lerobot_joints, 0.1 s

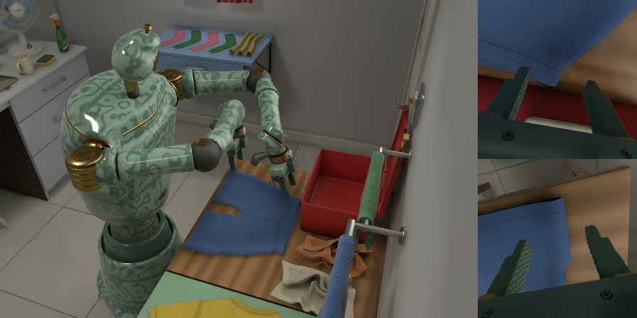R joints 104 -23 -97 78 -123 101 -109, 366 194 62, 5 0 -100, 1 100 0, 60. L joints 104 30 -99 99 -135 89 -134, 583 118 56, 30 -1 -95, 2 100 0, 60. Torso joints 211. Base. Camera 823 -947 1026, -29 74 -61, 94 34 -4
{"right_j1.pos": 104.0, "right_j2.pos": -23.2, "right_j3.pos": -97.1, "right_j4.pos": 78.2, "right_j5.pos": -122.8, "right_j6.pos": 101.0, "right_j7.pos": -108.8, "right_grip.pos": 55, "left_j1.pos": 103.6, "left_j2.pos": 30.3, "left_j3.pos": -99.1, "left_j4.pos": 99.3, "left_j5.pos": -135.2, "left_j6.pos": 89.0, "left_j7.pos": -134.5, "left_grip.pos": 55, "t1.pos": 211.5, "forward.pos": 0.0, "left.pos": 0.0, "turn_left.pos": 0.0}

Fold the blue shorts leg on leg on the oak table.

{"right_j1.pos": 103.6, "right_j2.pos": -23.3, "right_j3.pos": -97.4, "right_j4.pos": 78.1, "right_j5.pos": -122.9, "right_j6.pos": 100.7, "right_j7.pos": -108.6, "right_grip.pos": 55, "left_j1.pos": 103.3, "left_j2.pos": 30.2, "left_j3.pos": -99.2, "left_j4.pos": 98.9, "left_j5.pos": -135.3, "left_j6.pos": 88.7, "left_j7.pos": -134.5, "left_grip.pos": 55, "t1.pos": 211.5, "forward.pos": 0.2, "left.pos": 0.0, "turn_left.pos": 0.0}
